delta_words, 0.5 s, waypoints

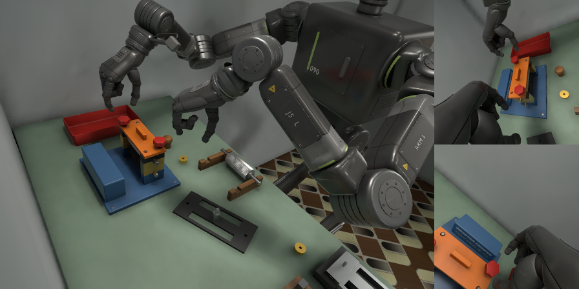R -191 362 609, 0 100 0, -72 0 -69, 28, tips 15 17 124, 15 76 125, 6 44 74, -10 41 66, -21 39 60. L -5 337 481, 1 100 0, 96 -1 -29, 28, tips 15 -17 124, 15 -76 125, 6 -44 74, -10 -40 66, -22 -39 60. Base. Camera 544, 9 60 80, 99 -14 0

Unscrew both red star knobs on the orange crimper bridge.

R away 1 close 1t500500500i501501500m500500500r500500500l500500500 L left 79 down 25 away 54 cw 10 open 1t500500500i500500500m500500500r500500500l500500500 B500500500
